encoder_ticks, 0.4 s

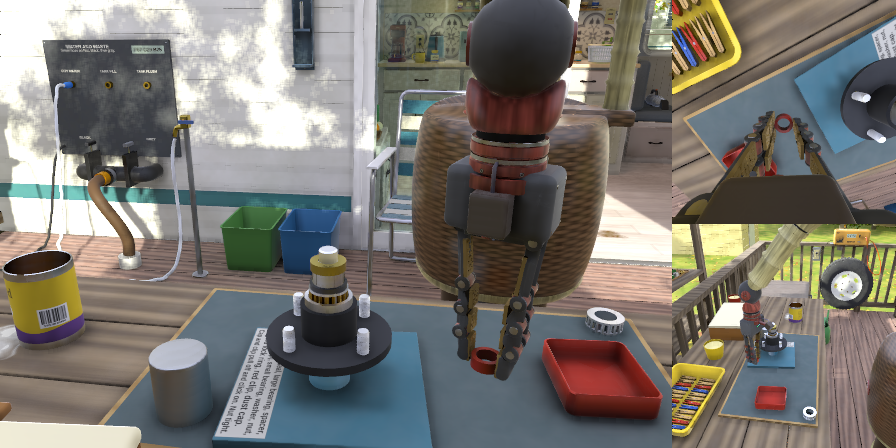R joints 1 33 29 81 0 38 15, 657 -14 112, -1 0 -100, -28 -96 1, 28. Torso joints 265. Camera 1137 -25 400, -90 -27 -34, -28 96 -1
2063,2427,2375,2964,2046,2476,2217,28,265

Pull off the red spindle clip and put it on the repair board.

2056,2492,2397,2932,2052,2416,2220,18,265
